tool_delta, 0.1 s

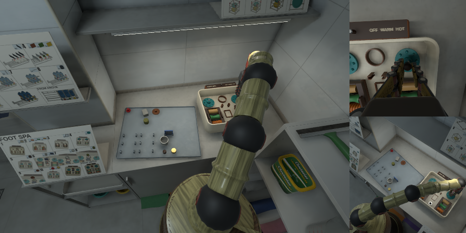R 450 818 798, 0 100 0, 99 0 15, 20. Base. Camera 1738, 0 81 59, 100 0 0

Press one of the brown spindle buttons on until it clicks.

R500499503500500500493
